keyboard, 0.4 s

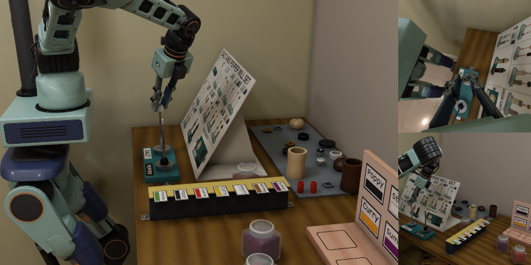R -120 418 1323, -28 89 35, 78 0 62, 22. Base. Camera 599, 0 36 93, 100 1 0

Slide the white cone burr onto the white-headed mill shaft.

> d2 f69 s1 x6
